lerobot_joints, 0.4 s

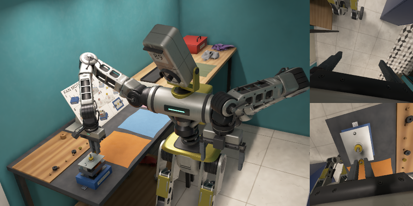R joints 4 118 -15 136 -77 63 39, 276 -342 134, 0 0 -100, -1 -100 0, 17. L joints -16 134 36 107 134 -89 37, 364 270 335, 0 0 -100, 0 100 0, 110. Torso joints 428. Base. Camera 1119 473 970, -76 -44 -47, -46 88 -7
{"right_j1.pos": 3.7, "right_j2.pos": 117.9, "right_j3.pos": -14.7, "right_j4.pos": 136.2, "right_j5.pos": -76.7, "right_j6.pos": 63.4, "right_j7.pos": 39.1, "right_grip.pos": 15, "left_j1.pos": -15.7, "left_j2.pos": 133.7, "left_j3.pos": 35.8, "left_j4.pos": 106.7, "left_j5.pos": 133.7, "left_j6.pos": -89.3, "left_j7.pos": 36.5, "left_grip.pos": 100, "t1.pos": 427.7, "forward.pos": 0.0, "left.pos": 0.0, "turn_left.pos": 0.0}

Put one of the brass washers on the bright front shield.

{"right_j1.pos": 2.8, "right_j2.pos": 117.5, "right_j3.pos": -14.8, "right_j4.pos": 136.2, "right_j5.pos": -77.8, "right_j6.pos": 62.9, "right_j7.pos": 39.6, "right_grip.pos": 13, "left_j1.pos": -15.7, "left_j2.pos": 133.7, "left_j3.pos": 35.8, "left_j4.pos": 106.7, "left_j5.pos": 133.7, "left_j6.pos": -89.3, "left_j7.pos": 36.5, "left_grip.pos": 100, "t1.pos": 427.7, "forward.pos": 0.0, "left.pos": 0.0, "turn_left.pos": 0.0}
